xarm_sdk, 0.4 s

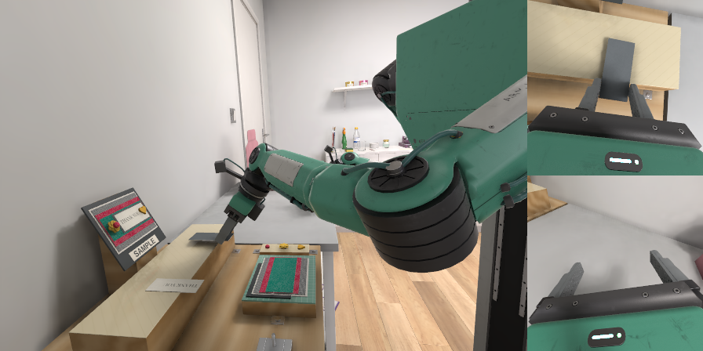R 288 -540 105, 94 -17 -28, -5 -92 38, 110. L 610 -152 92, 54 -24 -81, -41 -91 0, 46. Base. Camera 631 518 354, -18 -96 -19, -98 20 -7
right.set_servo_cartesian([288.5, -540.3, 104.9, 126.6, -61.5, 46.8])
right.set_gripper_position(850)
left.set_servo_cartesian([609.5, -152.4, 91.9, 179.9, -36.0, -24.1])
left.set_gripper_position(352)
base.move(0.0, 0.0, 0.0)

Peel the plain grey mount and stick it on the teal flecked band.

right.set_servo_cartesian([288.4, -540.2, 105.0, 126.4, -61.5, 47.0])
left.set_servo_cartesian([593.0, -127.6, 102.5, 180.2, -35.3, -39.3])
left.set_gripper_position(330)
base.move(0.0, 0.1, 0.0)
